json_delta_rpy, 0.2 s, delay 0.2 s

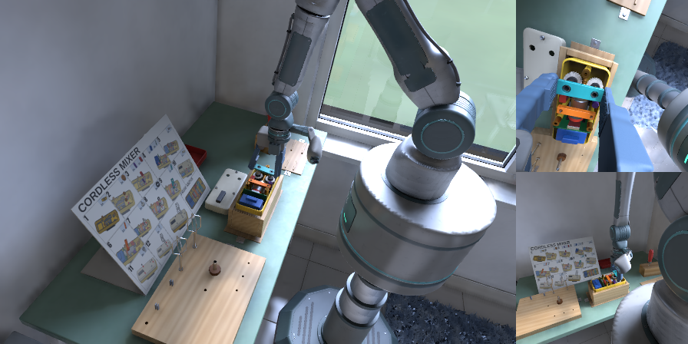R 393 -97 916, -7 0 -100, -99 13 7, 67. Base. Camera 351 767 1661, 8 -75 -66, -97 -20 10

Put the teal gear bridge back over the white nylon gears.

{"arm": {"position": {"x": -0.3, "y": 0.2, "z": -3.1}, "rotation": {"roll": 0.0, "pitch": 0.6, "yaw": 0.0}, "grip": 0.70}}
